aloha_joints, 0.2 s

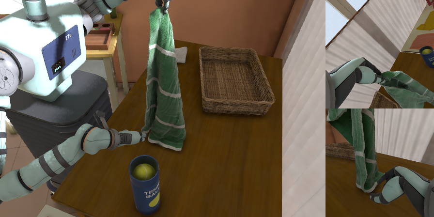R joints 24 52 -30 127 63 -55 73, 423 -97 863, -10 66 -75, 98 19 4, 18, tips 13 18 104, 13 61 105, 5 37 62. L joints 120 47 -50 94 124 -120 95, 473 19 1279, 8 -3 -100, -93 35 -9, 0, tips 12 -38 105, 14 -52 106, 5 -38 52. Torso joints 214. Base. Camera 688 -555 1514, -25 67 -70, 94 35 0
[2.095, 0.826, -0.881, 1.635, 2.171, -2.091, 1.661, 0.00, 0.012, -0.038, 0.105, 0.014, -0.052, 0.106, 0.005, -0.038, 0.052, 0.411, 0.902, -0.531, 2.220, 1.103, -0.960, 1.279, 0.22, 0.013, 0.018, 0.104, 0.013, 0.061, 0.105, 0.005, 0.037, 0.062, 0.214, 0.000, 0.000, 0.000]

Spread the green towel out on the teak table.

[2.095, 0.826, -0.880, 1.634, 2.171, -2.091, 1.661, 0.01, 0.014, -0.054, 0.099, 0.015, -0.036, 0.101, 0.005, -0.038, 0.052, 0.378, 0.789, -0.549, 2.212, 0.985, -1.009, 1.406, 0.23, 0.013, 0.018, 0.104, 0.013, 0.061, 0.105, 0.005, 0.037, 0.062, 0.214, 0.000, 0.000, 0.000]
